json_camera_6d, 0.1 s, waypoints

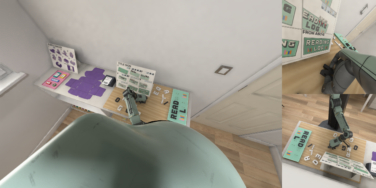R 2 79 1034, 0 52 85, 98 -16 10, 19, tips 22 30 129, 23 83 131, 8 53 90, -13 48 80. Base. Head 41 58. Camera 937, 0 -52 -85
{"arm": {"position": [0.002, 0.079, 1.034], "rotation": [-0.193, -0.837, 0.512, 0.981, -0.163, 0.102], "gripper": 0.019, "thumb": [0.022, 0.030, 0.129], "index": [0.023, 0.083, 0.131], "middle": [0.008, 0.053, 0.090], "ring": [-0.013, 0.048, 0.080]}, "base": [0.000, 0.000, 0.000], "head": [0.708, 1.018]}

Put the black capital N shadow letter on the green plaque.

{"arm": {"position": [0.002, 0.080, 1.034], "rotation": [-0.193, -0.837, 0.513, 0.981, -0.163, 0.102], "gripper": 0.004, "thumb": [0.022, 0.029, 0.128], "index": [0.023, 0.079, 0.129], "middle": [0.008, 0.053, 0.089], "ring": [-0.013, 0.048, 0.079]}, "base": [0.001, 0.000, 0.000], "head": [0.703, 1.017]}
